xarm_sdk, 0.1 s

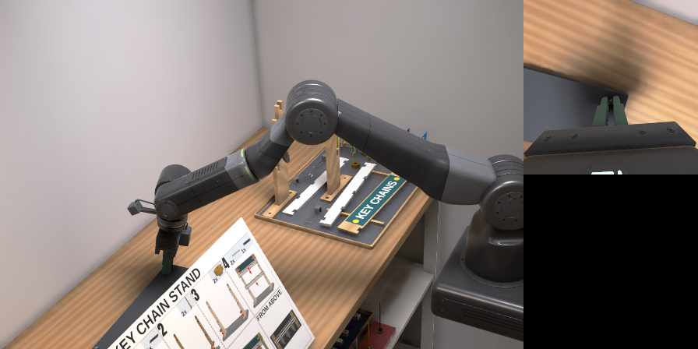R 747 284 35, 19 11 -98, 43 -90 -2, 9. Base. Camera -240 1352 1107, 47 -72 -51, -86 -51 -8
arm.set_servo_cartesian([747.5, 283.5, 35.1, -179.1, -12.3, 25.3])
arm.set_gripper_position(69)
base.move(0.0, 0.0, 0.0)

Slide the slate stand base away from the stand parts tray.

arm.set_servo_cartesian([761.4, 248.5, 35.0, -180.1, -12.0, 25.0])
arm.set_gripper_position(0)
